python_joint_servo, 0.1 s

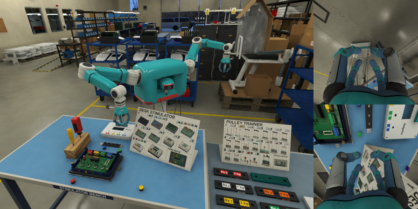R joints 81 115 -91 129 -80 73 121, 287 -469 206, 0 0 -100, 4 100 0, 34, tips 0 -24 123, 23 0 123, 0 24 123, -24 0 123. L joints 63 146 -75 111 -60 83 21, 154 621 324, 1 -1 -100, 76 65 1, 32, tips 0 23 123, 23 0 123, 0 -23 123, -23 0 123. Torso joints 558. Base. Camera 1182 -758 800, -76 46 -45, 53 85 -2
right.servo_j([1.420, 1.999, -1.584, 2.247, -1.390, 1.280, 2.105])
right.gripper.move(0.034)
right.move_thumb(0.000, -0.024, 0.123)
right.move_index(0.023, 0.000, 0.123)
right.move_middle(0.000, 0.024, 0.123)
right.move_ring(-0.024, 0.000, 0.123)
left.servo_j([1.107, 2.547, -1.312, 1.942, -1.040, 1.446, 0.364])
left.gripper.move(0.032)
left.move_thumb(0.000, 0.023, 0.123)
left.move_index(0.023, 0.000, 0.123)
left.move_middle(0.000, -0.023, 0.123)
left.move_ring(-0.023, 0.000, 0.123)
torso.move(0.558)
base.move(0.000, 0.000, 0.000)

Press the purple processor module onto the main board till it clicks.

right.servo_j([1.512, 1.915, -1.461, 2.250, -1.288, 1.434, 2.055])
right.move_thumb(0.000, -0.023, 0.123)
right.move_index(0.024, 0.000, 0.123)
right.move_ring(-0.023, 0.000, 0.123)
left.servo_j([1.107, 2.546, -1.312, 1.941, -1.040, 1.446, 0.363])
left.gripper.move(0.033)
left.move_ring(-0.024, 0.000, 0.123)
